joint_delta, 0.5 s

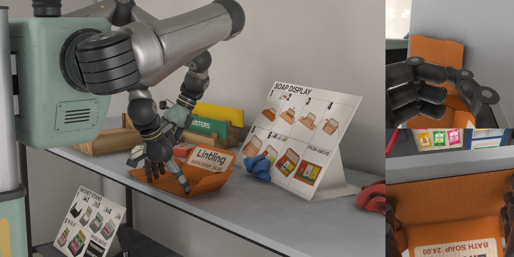R joints 107 -2 -118 128 -70 -25 129, 392 9 21, 42 5 -91, 0 100 6, 126, tips 0 -77 144, 23 76 146, 0 74 147, -23 74 147. L joints 113 9 -133 87 -76 42 -23, 477 164 73, -39 22 -89, 92 10 -37, 0, tips 0 0 145, 23 -11 108, 0 -11 108, -23 -11 108. Torso joints 681. Base. Camera -469 -1183 453, 61 77 -19, 79 -62 0

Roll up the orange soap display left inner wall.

R482491481484504483515492t500525507i500458507m500500500r500500500 L471574492481559492444500t500500500i500500500m500500500r500500500 T498 B500500500
